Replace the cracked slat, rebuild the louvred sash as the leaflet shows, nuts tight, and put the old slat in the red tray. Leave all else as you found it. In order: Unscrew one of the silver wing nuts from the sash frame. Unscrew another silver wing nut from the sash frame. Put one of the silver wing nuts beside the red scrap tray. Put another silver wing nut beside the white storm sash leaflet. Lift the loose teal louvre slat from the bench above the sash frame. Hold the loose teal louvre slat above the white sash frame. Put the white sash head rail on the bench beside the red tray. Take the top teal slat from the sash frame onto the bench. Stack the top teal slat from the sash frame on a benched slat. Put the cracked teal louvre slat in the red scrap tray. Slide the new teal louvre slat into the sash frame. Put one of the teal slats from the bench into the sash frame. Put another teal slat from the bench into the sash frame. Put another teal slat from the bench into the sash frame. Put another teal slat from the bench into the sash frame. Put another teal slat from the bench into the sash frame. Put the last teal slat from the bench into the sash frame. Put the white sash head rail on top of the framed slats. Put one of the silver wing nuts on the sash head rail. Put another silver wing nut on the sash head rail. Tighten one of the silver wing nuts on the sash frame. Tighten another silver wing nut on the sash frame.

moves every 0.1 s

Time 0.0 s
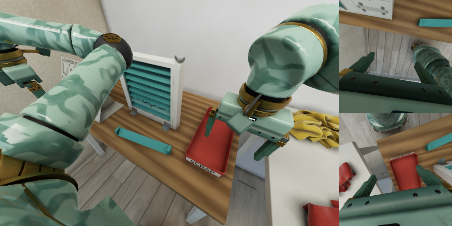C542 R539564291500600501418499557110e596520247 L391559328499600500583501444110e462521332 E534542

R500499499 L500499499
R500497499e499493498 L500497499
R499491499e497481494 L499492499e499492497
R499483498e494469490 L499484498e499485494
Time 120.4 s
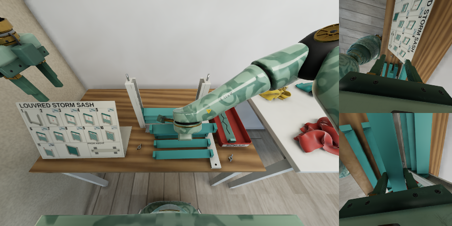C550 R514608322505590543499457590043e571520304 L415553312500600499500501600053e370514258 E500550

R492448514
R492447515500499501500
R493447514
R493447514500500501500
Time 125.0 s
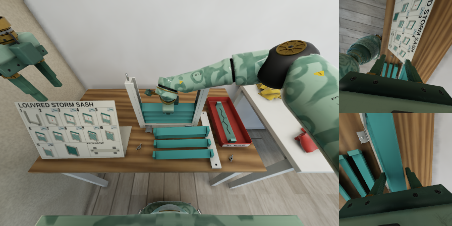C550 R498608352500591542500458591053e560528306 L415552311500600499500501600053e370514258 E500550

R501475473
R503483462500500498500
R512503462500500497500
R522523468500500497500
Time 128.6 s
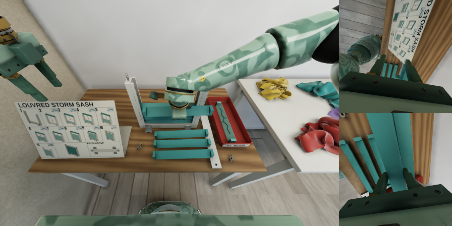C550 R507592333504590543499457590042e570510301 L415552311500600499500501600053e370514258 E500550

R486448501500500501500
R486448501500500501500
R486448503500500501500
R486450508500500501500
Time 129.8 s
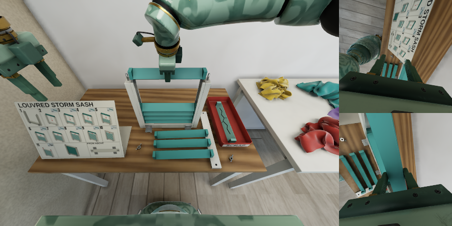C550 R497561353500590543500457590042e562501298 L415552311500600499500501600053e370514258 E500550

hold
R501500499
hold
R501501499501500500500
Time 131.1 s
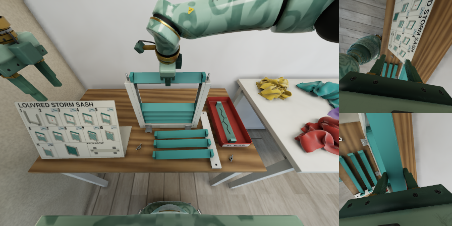C550 R498565352500590544500456590042e562503299 L415552311500600499500501600053e370514258 E500550

R500511500
R500525500
R501539499499500500500
R501546499
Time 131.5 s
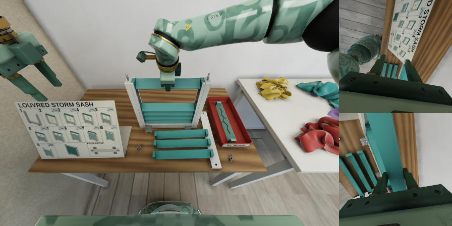C550 R498575353500590544500456590042e562508301 L415552311500600499500501600053e370514258 E500550

R500549499498500501500
R500546499
R501535500
R501524499
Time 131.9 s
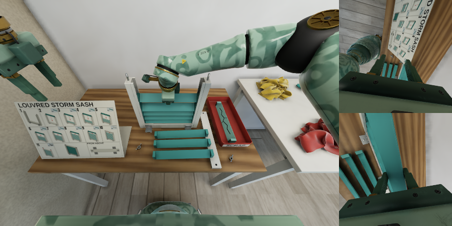C550 R498594353499591542501458591042e561519304 L415552311500600499500501600053e370514258 E500550

R500517499
R500513499500500500511
R500507499
hold
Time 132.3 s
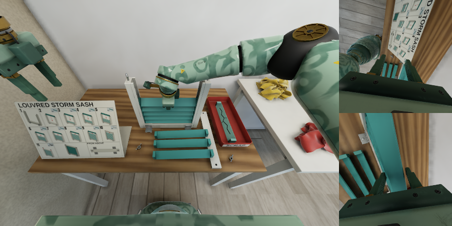C550 R498600353499591542501458591053e560522305 L415552311500600499500501600053e370514258 E500550

hold
hold
hold
R500487494
R501475485
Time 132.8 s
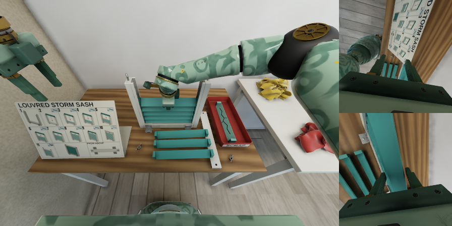C550 R498600352499591542500458591053e561521305 L415552311500600499500501600053e370514258 E500550

R501474470
R503484457500500499500
R507505453500500498500
R513524455500500498500
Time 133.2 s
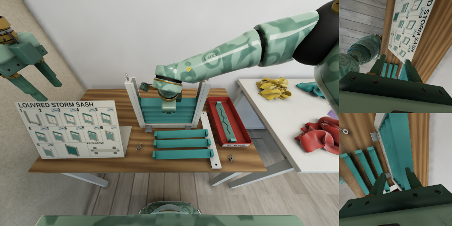C550 R498591339499591543500457591053e564513303 L415552311500600499500501600053e370514258 E500550

R517536459500501498500
R518540462500500498500
R518541463500500498500
R518541464500500498500
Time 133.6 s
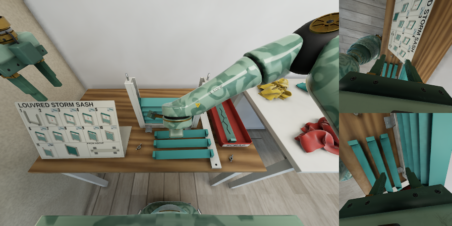C550 R506609320503590543499457590053e564520305 L415552311500600499500501600053e370514258 E500550

R518541465500500498500
R518541465500500498500
R515539469
R511536475500500499500
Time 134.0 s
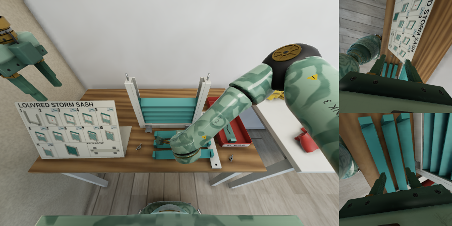C550 R513627306505590543498457590053e561532307 L415552311500600499500501600053e370514258 E500550

R507531483
R503525490
R501515495
hold
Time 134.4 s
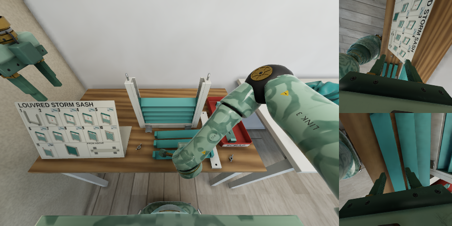C550 R515638301505590543497457590053e558541307 L415552311500600499500501600053e370514258 E500550

hold
hold
R500506502
R501512505
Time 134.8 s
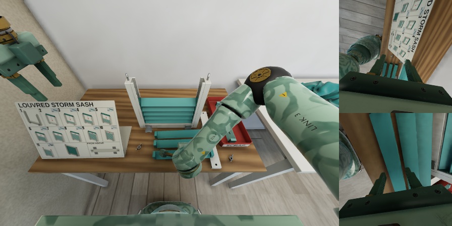C550 R515640302505590543497457590053e558542307 L415552311500600499500501600053e370514258 E500550

R501515506
R502513505
R501507503
hold
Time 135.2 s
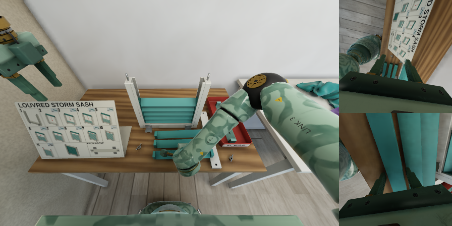C550 R516644304505590543497457590053e559545306 L415552311500600499500501600053e370514258 E500550

R500500500
R500500500500500500460
R500500500500500500460
R500499500500500500460
R500499499500500500490
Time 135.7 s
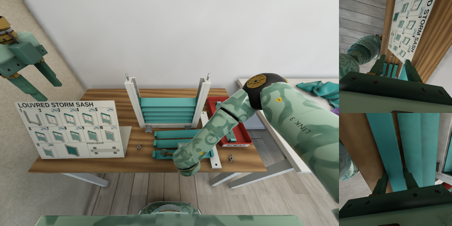C550 R516644304506590543497457590043e559545306 L415552311500600499500501600053e370514258 E500550

R500497499500500500490
R500486499500500500490
R500472501
R498458503
